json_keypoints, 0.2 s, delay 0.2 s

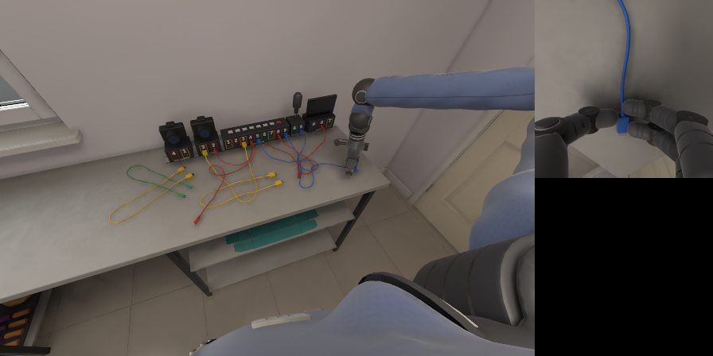R 631 -605 14, -8 -13 -99, 73 -68 3, 7, tips 0 -18 159, 15 7 160, -15 16 159. Base. Head -19 49. Camera 130 -35 709, 62 -21 -76, -32 -95 0
{"arm": {"points": [640.6, -589.2, 133.1, 621.3, -595.5, 14.0, 641.2, -614.0, 14.9], "thumb": [0.0, -18.3, 158.7], "index": [15.2, 7.2, 160.3], "middle": [-15.2, 15.8, 159.5]}, "base": [0.0, 0.0, 0.000], "head": [-0.325, 0.851]}

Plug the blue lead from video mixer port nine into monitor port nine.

{"arm": {"points": [641.0, -589.0, 135.5, 624.4, -597.9, 16.6, 639.2, -611.3, 17.2], "thumb": [0.0, -12.3, 155.5], "index": [15.2, 2.5, 158.0], "middle": [-15.2, 10.9, 157.1]}}
